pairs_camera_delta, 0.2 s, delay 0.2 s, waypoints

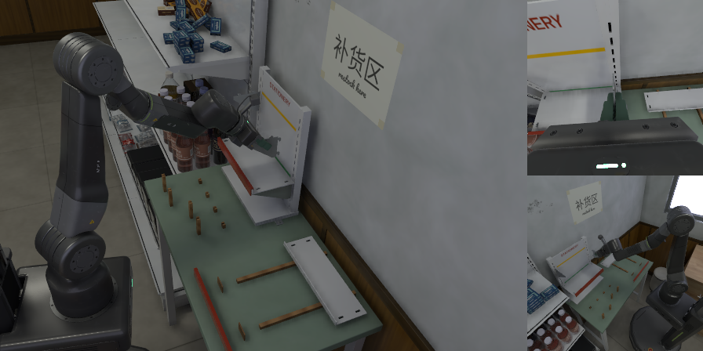R 7 -89 1354, 63 38 68, 41 58 -70, 2. Base. Camera 1884, 6 -79 -62

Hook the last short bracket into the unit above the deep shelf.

position x=+46 y=-10 z=+16 rotation rx=+0.2 ry=+0.2 rz=-0.6 grip=-2
